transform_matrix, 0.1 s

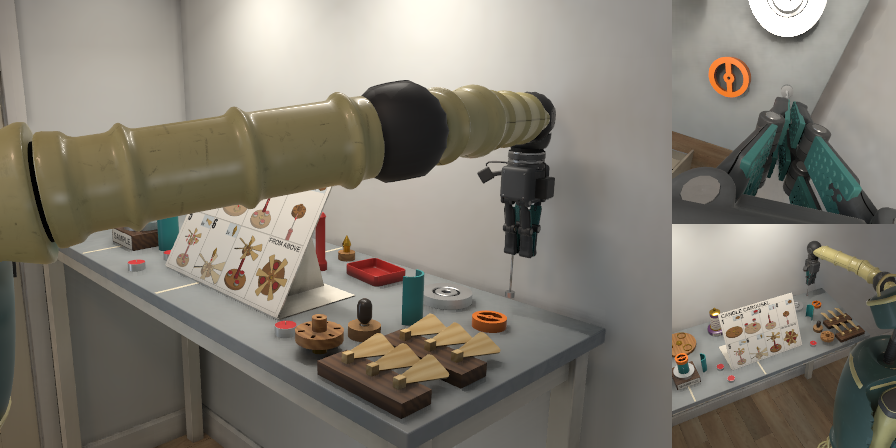R 1017 -117 990, 0 0 -100, 97 26 0, 3. Camera 117 -923 1317, 52 82 -24, 85 -53 0
matrix: -0.259 0.966 0.001 1.017 0.966 0.259 -0.004 -0.117 -0.004 0.000 -1.000 0.990; gripper: 0.003

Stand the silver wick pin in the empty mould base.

matrix: -0.259 0.966 0.003 1.016 0.966 0.259 -0.004 -0.117 -0.004 0.002 -1.000 0.994; gripper: 0.000
